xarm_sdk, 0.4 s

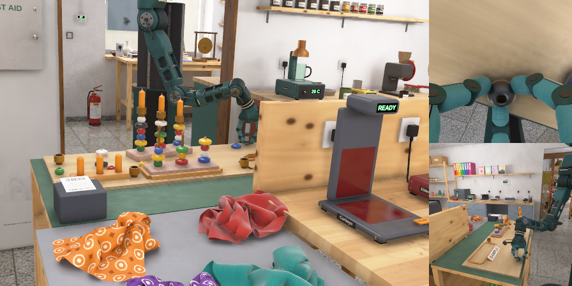R 151 447 29, 0 0 -100, 43 -90 0, 24, tips 0 -20 152, 18 10 152, -17 10 152. Base. Camera 2102 446 525, -96 -7 -26, -9 99 6
arm.set_servo_cartesian([150.7, 447.0, 28.6, 179.9, 0.3, 25.3])
arm.set_gripper_position(138)
arm.move_thumb(0.0, -20.4, 151.6)
arm.move_index(18.2, 10.5, 152.0)
arm.move_middle(-16.8, 9.7, 152.1)
base.move(0.0, 0.0, 0.0)

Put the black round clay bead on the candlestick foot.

arm.set_servo_cartesian([158.3, 443.4, 45.5, 179.9, 0.2, 25.4])
arm.set_gripper_position(53)
arm.move_thumb(0.0, -5.0, 144.5)
arm.move_index(-3.1, -2.1, 139.8)
arm.move_middle(4.0, -2.2, 140.1)
